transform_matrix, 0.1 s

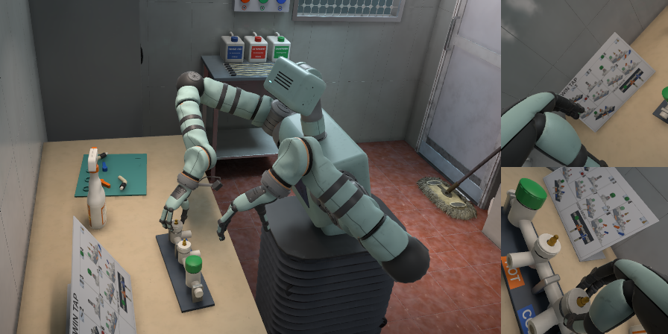R 494 9 93, -1 0 -100, 87 49 -1, 30, tips 13 18 104, 20 60 106, 5 60 105. L 406 365 329, -1 0 -100, -100 0 1, 81, tips 13 10 103, 18 -89 104, 3 -90 105. Base. Camera 676 1163 973, -28 -82 -50, -96 27 8
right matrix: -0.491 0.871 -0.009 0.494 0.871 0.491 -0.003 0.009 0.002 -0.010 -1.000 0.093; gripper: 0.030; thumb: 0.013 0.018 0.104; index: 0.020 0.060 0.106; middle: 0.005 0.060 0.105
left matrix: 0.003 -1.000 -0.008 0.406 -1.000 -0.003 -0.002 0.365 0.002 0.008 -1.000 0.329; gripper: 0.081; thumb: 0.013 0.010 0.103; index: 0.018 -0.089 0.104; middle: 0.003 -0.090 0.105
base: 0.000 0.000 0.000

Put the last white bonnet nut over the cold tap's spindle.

right matrix: -0.103 0.995 -0.004 0.494 0.995 0.103 -0.005 0.009 -0.004 -0.004 -1.000 0.093; gripper: 0.015; thumb: 0.014 0.033 0.100; index: 0.019 0.050 0.103; middle: 0.005 0.052 0.102
left matrix: 0.003 -1.000 -0.007 0.406 -1.000 -0.003 -0.001 0.365 0.001 0.007 -1.000 0.329
